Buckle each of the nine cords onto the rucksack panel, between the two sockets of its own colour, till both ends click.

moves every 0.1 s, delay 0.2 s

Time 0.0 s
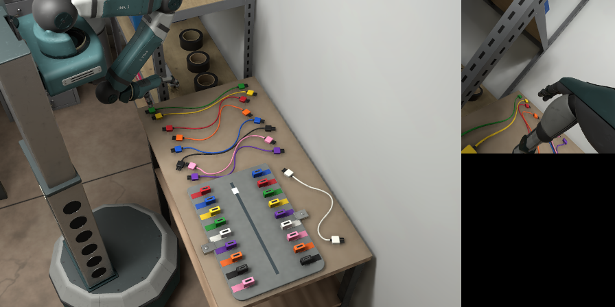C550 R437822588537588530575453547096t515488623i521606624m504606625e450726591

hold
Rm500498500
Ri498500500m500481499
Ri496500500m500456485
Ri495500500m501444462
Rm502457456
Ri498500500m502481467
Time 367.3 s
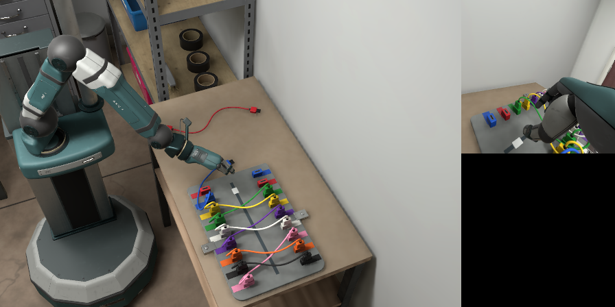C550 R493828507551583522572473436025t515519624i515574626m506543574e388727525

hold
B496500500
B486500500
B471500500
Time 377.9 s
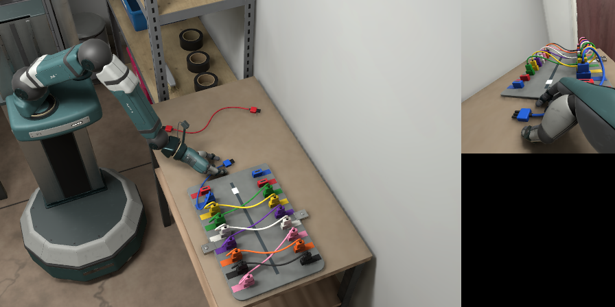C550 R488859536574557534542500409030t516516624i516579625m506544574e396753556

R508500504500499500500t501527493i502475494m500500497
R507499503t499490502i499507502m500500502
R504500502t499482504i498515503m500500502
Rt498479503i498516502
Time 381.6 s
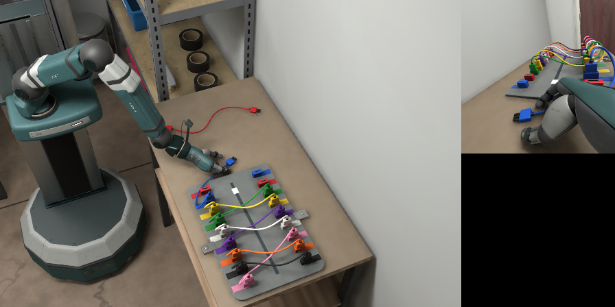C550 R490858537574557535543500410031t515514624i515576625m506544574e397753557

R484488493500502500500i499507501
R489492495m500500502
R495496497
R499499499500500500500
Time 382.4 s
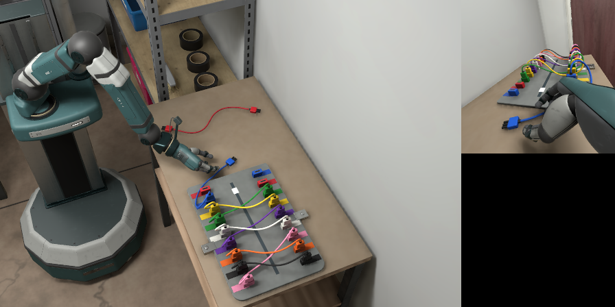C550 R482852533575557532539500408025t515519624i515574625m506544574e391746556

R509498504495494508500
R512498505493493510500
R515497506492491511500
R515497506492490512500
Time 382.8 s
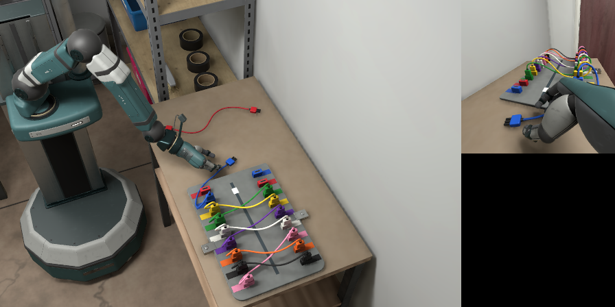C550 R485851534568566533545498411025t515519624i515574625m506544574e390745557

R515498506492490513500
R515498507492489512500
R515498507492489512500
R515499506493489511500
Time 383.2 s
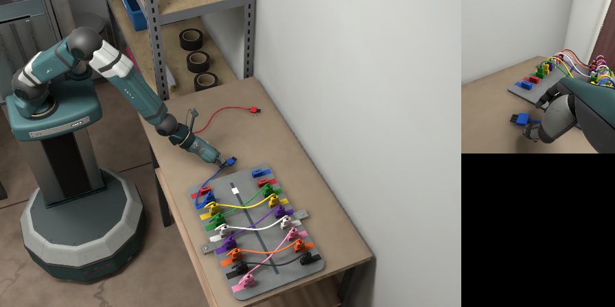C550 R490851537549581533558497419025t515519624i515574625m506544574e390745558

R512506505494491509500
R508514504496494506500
R504518503498497503500
R502517501
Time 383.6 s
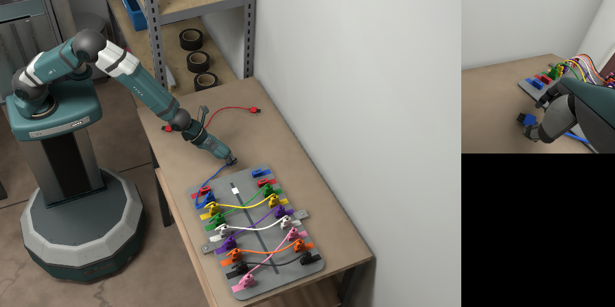C550 R495853539532590530570500428025t515519624i515574625m506544574e393747559

R500509500
R500503500
R500502500500500500500
Rt499504500i500496500
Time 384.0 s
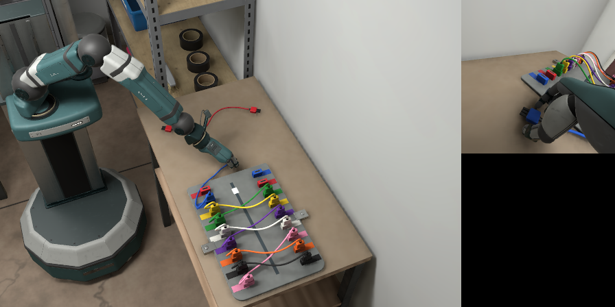C550 R496858540530591530571500430025t516519624i515574625m506544574e396751559

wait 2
Rt499504500i500495500
hold
Rt500504500i500495500
Rt500499500i500495500
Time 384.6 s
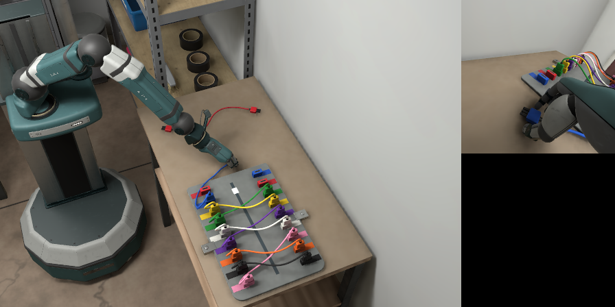C550 R496858540530591530571500430022t516521624i515571625m506544574e396751559

Ri500495500
Ri500494500
Ri500494500
Rt499500500i500493499
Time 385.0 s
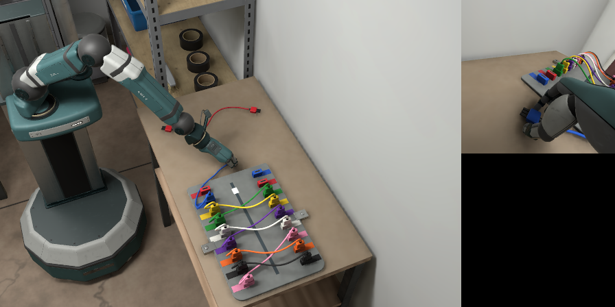C550 R496858540530591530571500430020t516521624i515567626m506544574e396751559

Ri500492499
Ri501493499
Ri500495500
Rt499503500i500498499
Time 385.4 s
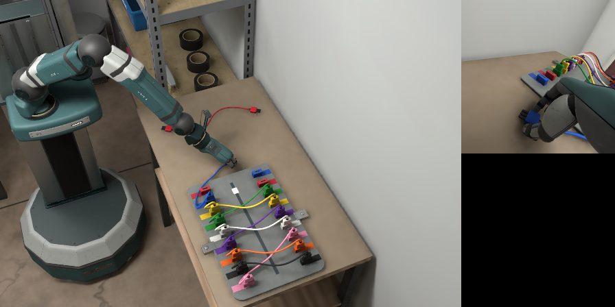C550 R496858540530591530571500430017t516521624i515561625m506544574e396751559

Rm500500498
Rt500505500i501497499m500500497
R499503500502503498500
R499503499504506495500
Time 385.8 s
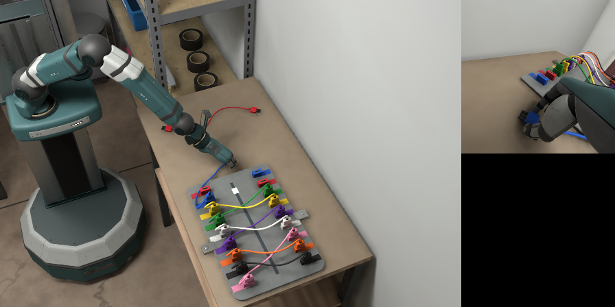C550 R496858540530591530571500430016t516521624i516559625m506544574e396751559

R498505499506508493500
R497505499508510491500
R497506499509511489500
R498506499509511487500
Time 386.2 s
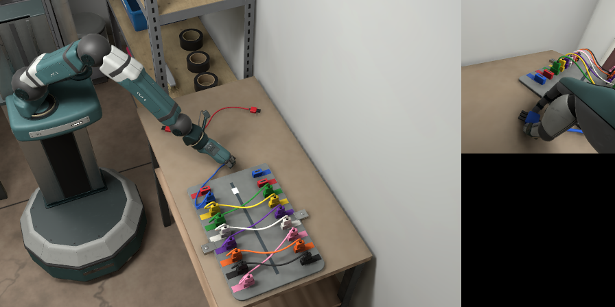C550 R496858540537587533566500425015t515522625i516560626m506544571e396751559

R497506498509510486500
R497506498509509486500
R497506499508508487500
R498505499507506487500
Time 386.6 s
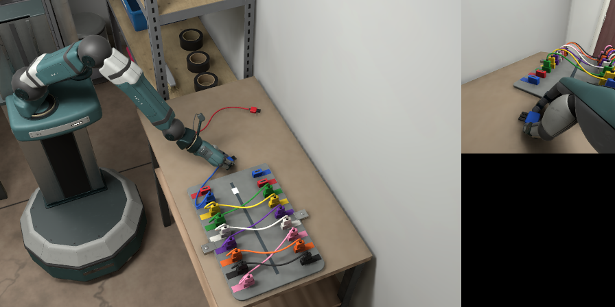C550 R496859540557574536554500416015t516522625i516560626m506544571e397752559

R498505499506505489500
R498504499505504492500
hold
hold
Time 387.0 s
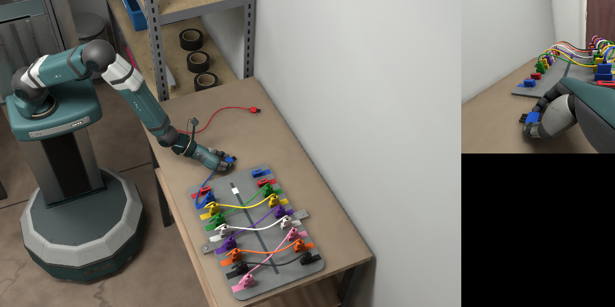C550 R496859540573558537545500411015t517522625i516560626m506544571e399756558

Rt499506499i500493498m500500499
R500501499500500500500t500516496i502484494m500500498
R500492499498499500500t501528491i504473488m500500497
R500481499496498502500t503534487i507468483m500500497
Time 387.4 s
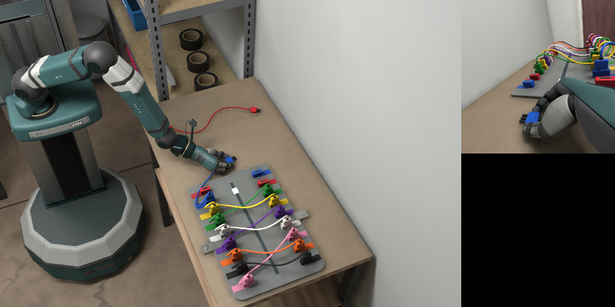C550 R496859540575555537544500410015t516522625i516560626m506544571e399757558

R502472499493496503500t503530489i506471485m500500497
R504469498489494504500t502523494i503476490m500500497
R506474498487493506500t501515496i503483494m500500497
R507480498486492507500m500500497
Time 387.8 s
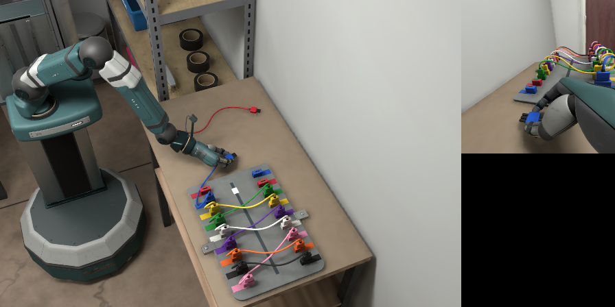C550 R496852540573559536547496412012t516524624i516559625m507544568e396752558

R507484498485492507500t502516496m500500497
R507486498485491506500m500501498
R507488498485491506500
R507489498486491506500
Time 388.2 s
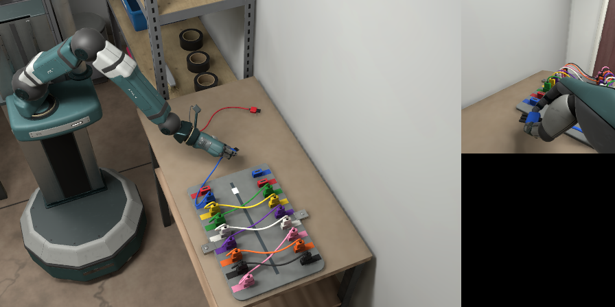C550 R498844538563572530558483420013t515523624i516559626m507544564e392746560

R507488498486491506500
R506489498486491507500
R506490498486490507500
R507490498485490506500
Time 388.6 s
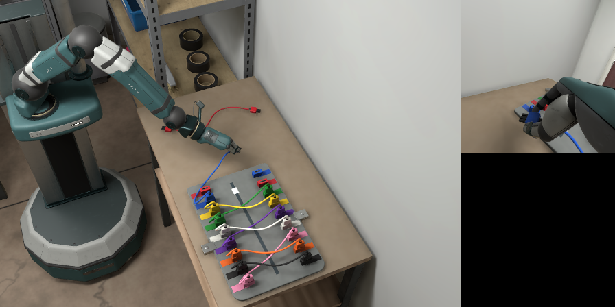C550 R501839537552583520570473434014t516523624i516558626m507545563e390744560

R508491498486490506500
R508493498486490506500
R508494498486490506500
R509495497486490506500
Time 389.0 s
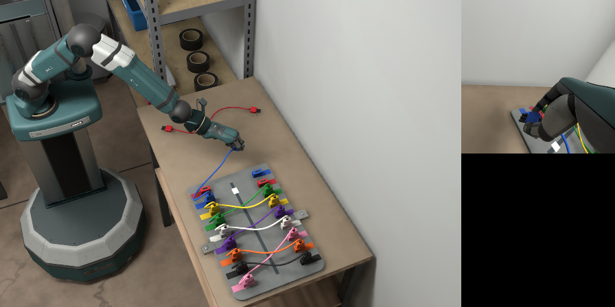C550 R504835536541591508581468451014t516523624i516558626m507545563e390743561

R509497497486490505500
R510499497486490505500
R510499497486489506500
R510500496487489506500
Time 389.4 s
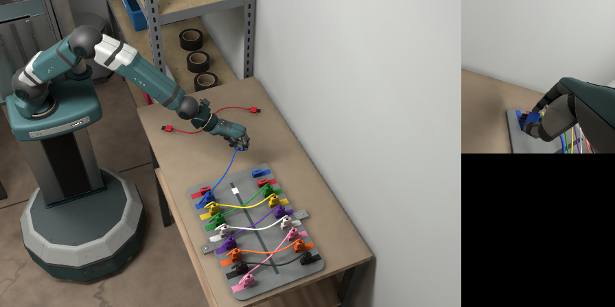C550 R507833534532594494590467472014t516523624i516558626m507545563e392745561

R510501496487490506500
R510501496487489505500
R510501496486489505500
R510501496487489505500
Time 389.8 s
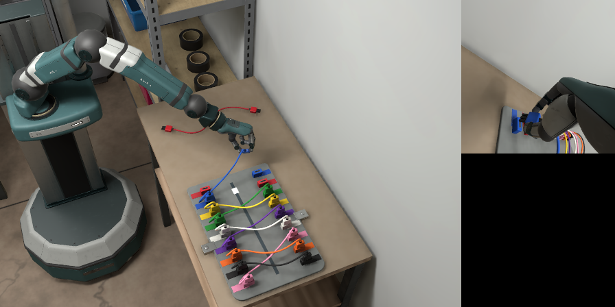C550 R511833532526594480596472493014t516523624i516558626m507545563e395749560

R510502496487489506500t502519496i503482493
R510502497487488506500t502517496i502484494
R510504497487488505500
R509507496487489505500i503484494
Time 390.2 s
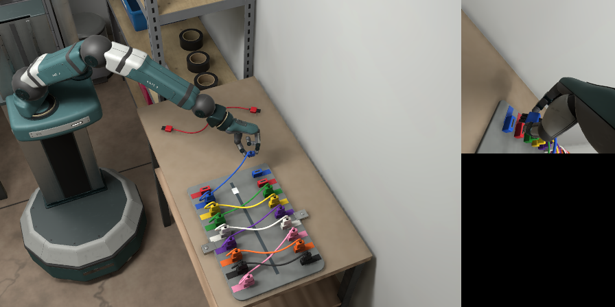C550 R516834529523591465597481514014t516523624i516558626m507545563e398754560

R508511496489490504500t502521495i504481493
R507517497491492504500t501519495i503482493
R504519499495495502500t502517496i502484494
R501517500i501483493
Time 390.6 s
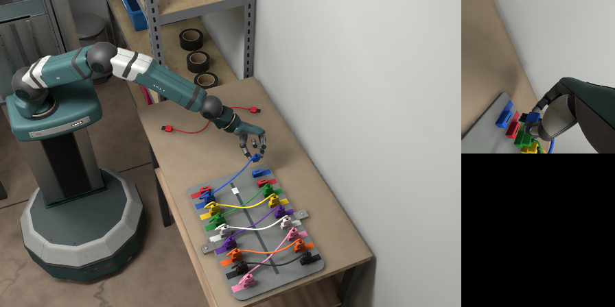C550 R520837527523585452594493533014t517523624i517558626m507545563e402760559

R499510500
R499504500500500500500
hold
hold
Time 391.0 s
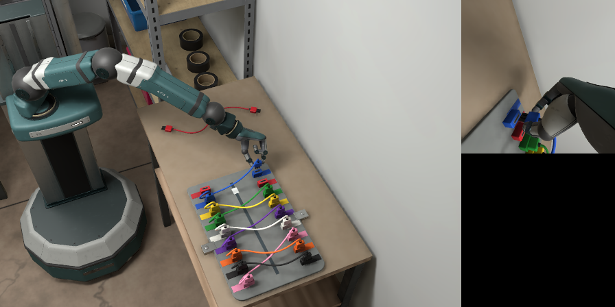C550 R521843527523583449593497537014t517523624i517558626m507545563e404764559

R500500499499499500500
R500500499498498500500
R500501499497498500500
R500501499497497501500
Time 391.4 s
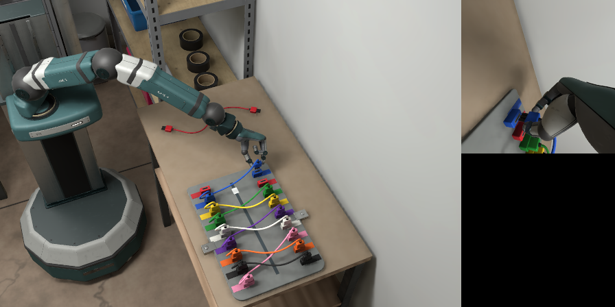C550 R521844526524582448592497538014t518523624i517558626m507545563e404764559

R500501499497498501500
R500501499498498500500
R499501500
R499502500
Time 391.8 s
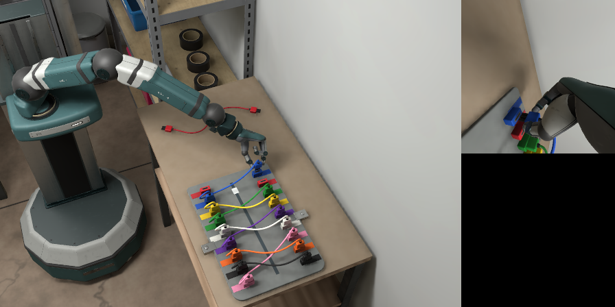C550 R521844526525580446591500541014t518523624i517558626m507545563e404765559

R500503500
R500504500
R500503500
R500502500
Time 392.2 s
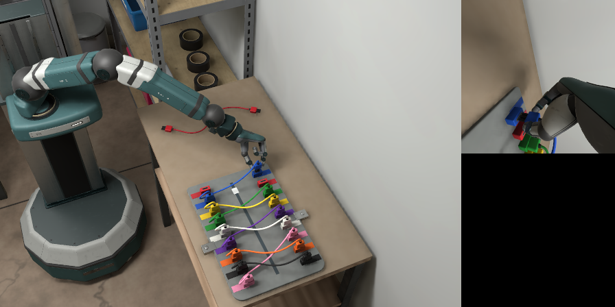C550 R521846526525580446591500542014t518523624i517558626m507545563e404765559

R500503500500500499500
R499503500500500498500t500517496
R499503500
R499504500500500499500
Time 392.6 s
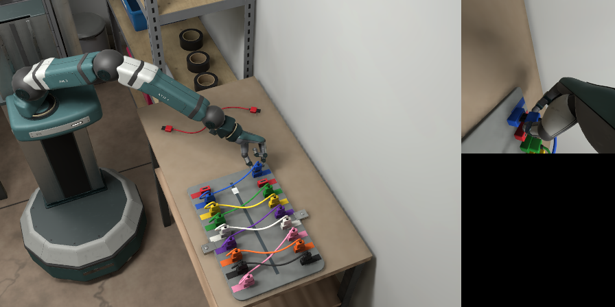C550 R521847526526580445591499542014t517523624i517558626m507545563e405766559

Rt501518496i502482493
Rt502522494i503478491
Rt502525493i504475490
Rt503528491i505473487
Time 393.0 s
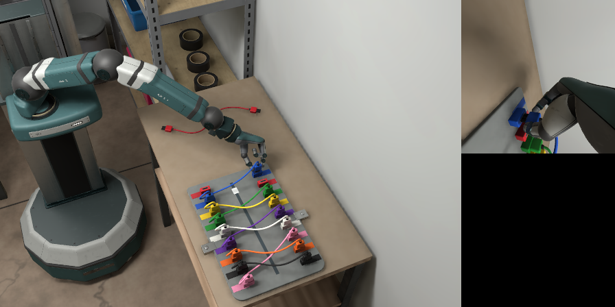C550 R521847526527579445591498542013t516523624i516559626m507545563e404765559

Rt504531489i505469484
Rt504534488i506467482
hold
hold
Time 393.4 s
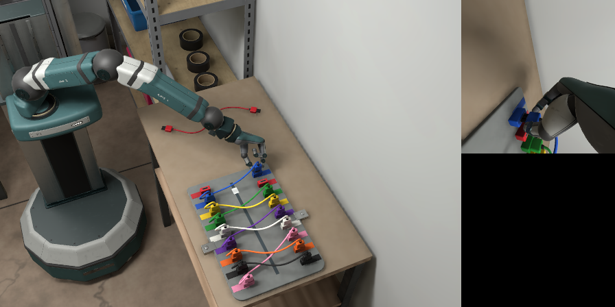C550 R521847526527579445591498541013t516524624i516558626m507545563e404765559

R499504500501501498500t504534487
R499506500501501496500
R499508500500501496500
R499510500
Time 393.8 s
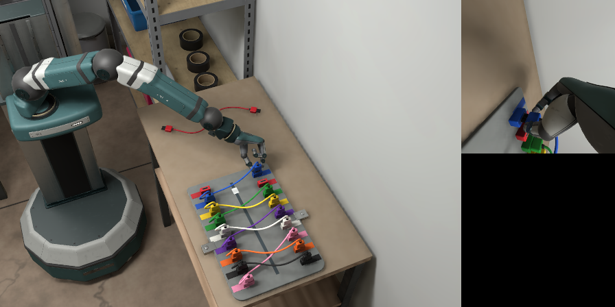C550 R520847526528579445591495541013t516524624i516558626m507545563e404765559

R500511500500501498500
R499511499500501498500
R499513499500501498500
R500515499t504531489i506470485
